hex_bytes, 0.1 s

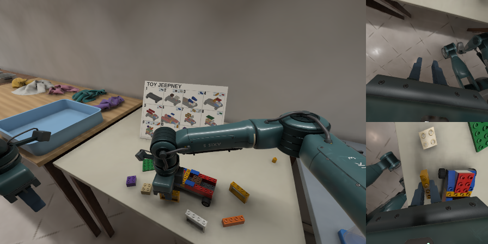R -43 437 276, 1 100 2, 19 -2 98, 14. L -350 342 194, 0 100 0, 89 0 -46, 26. Base. Camera 491, 0 53 85, 100 0 0

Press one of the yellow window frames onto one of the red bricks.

72785D7688017EE885FFF800800800800800800C3C800800800
